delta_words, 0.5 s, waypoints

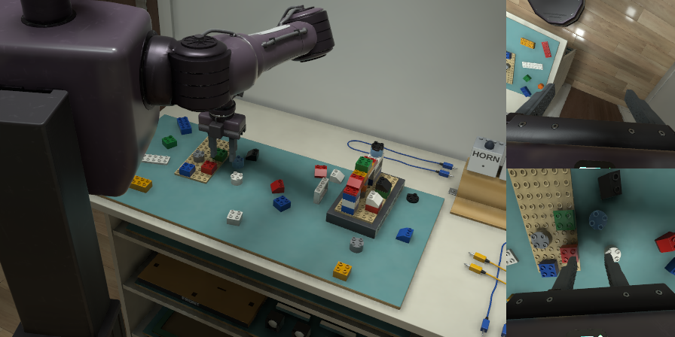R -70 908 1259, 0 100 0, 93 0 -37, 42. L -606 535 1281, 0 100 0, -99 0 13, 110. Base. Camera 991, 0 60 80, 100 -1 0

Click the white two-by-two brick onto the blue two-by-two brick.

R right 33 down 18 near 177 ccw 7 L right 1 tipaway 0 B500500500
